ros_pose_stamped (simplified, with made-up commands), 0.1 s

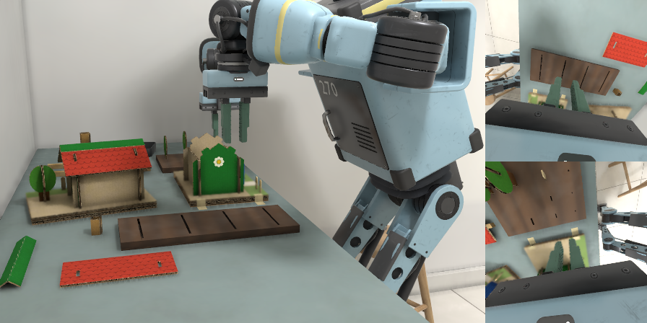R 368 -210 94, -1 1 -100, -100 0 1, 14. L 456 273 186, -1 0 -100, 100 1 -1, 20. Base. Camera 695 1144 361, -27 -93 -24, -96 28 1
right_pose: {position: {x: 0.3676, y: -0.2102, z: 0.0942}, orientation: {x: -0.707, y: 0.707, z: 0.004, w: 0.000}}
right_gripper: {position: 0.0137}
left_pose: {position: {x: 0.4557, y: 0.2727, z: 0.1858}, orientation: {x: -0.705, y: -0.709, z: 0.003, w: 0.003}}
left_gripper: {position: 0.0198}
base: {forward: 0.0000, left: 0.0000, turn_left: 0.000}

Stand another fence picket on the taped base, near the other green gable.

right_pose: {position: {x: 0.3764, y: -0.2732, z: 0.0822}, orientation: {x: -0.708, y: 0.706, z: 0.003, w: -0.001}}
left_pose: {position: {x: 0.4557, y: 0.2729, z: 0.1855}, orientation: {x: -0.705, y: -0.709, z: 0.003, w: 0.003}}
base: {forward: -0.0001, left: 0.0002, turn_left: 0.000}
